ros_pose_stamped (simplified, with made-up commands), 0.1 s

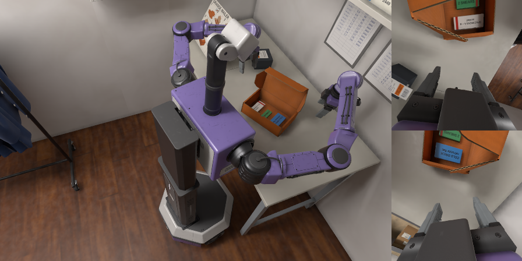R 594 -137 204, -1 17 -98, 79 61 10, 73. L 484 276 193, 4 -13 -99, -100 2 -4, 73. Base. Camera -307 -458 1086, 30 48 -82, 86 -52 1
right_pose: {position: {x: 0.5944, y: -0.1368, z: 0.2042}, orientation: {x: -0.437, y: -0.895, z: -0.076, w: 0.044}}
right_gripper: {position: 0.0733}
left_pose: {position: {x: 0.4836, y: 0.2755, z: 0.1928}, orientation: {x: 0.696, y: -0.715, z: 0.060, w: 0.029}}
left_gripper: {position: 0.0734}
base: {forward: 0.0000, left: 0.0000, turn_left: 0.000}

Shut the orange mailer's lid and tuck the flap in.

right_pose: {position: {x: 0.5947, y: -0.0924, z: 0.1901}, orientation: {x: -0.398, y: -0.913, z: -0.067, w: 0.053}}
left_pose: {position: {x: 0.5113, y: 0.2362, z: 0.1905}, orientation: {x: 0.616, y: -0.783, z: 0.081, w: 0.036}}
